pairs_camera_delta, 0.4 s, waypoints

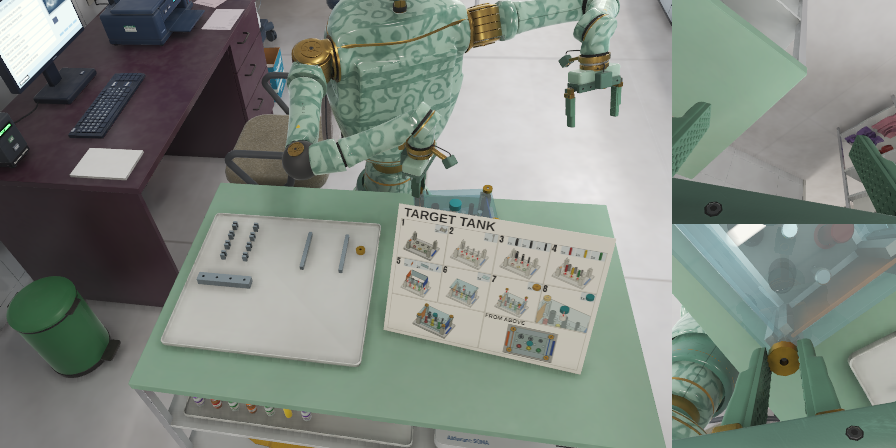R 212 -91 1353, 8 68 73, -47 67 -57, 23. L 638 -266 1309, 18 89 41, 96 -26 14, 110. Base. Camera 1056, -8 -68 -73

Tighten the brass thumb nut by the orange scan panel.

R: position x=+0 y=-1 z=+0 rotation rx=+4.0 ry=+34.1 rz=+36.5 grip=-22 | L: position x=+0 y=+0 z=+0 | base forward=+0 left=+0 turn_left=+0.0
